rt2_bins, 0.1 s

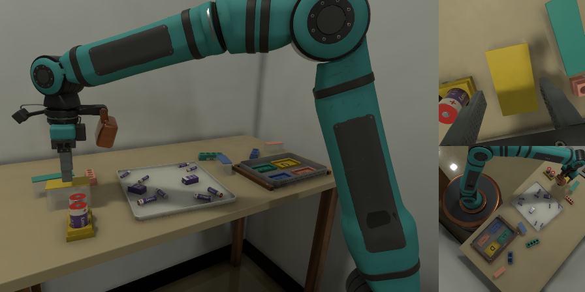R 476 631 90, 0 2 -100, 100 6 0, 63. Camera -243 541 367, 88 -37 -29, -37 -93 6

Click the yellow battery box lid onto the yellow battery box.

0 128 128 128 128 128 128 109
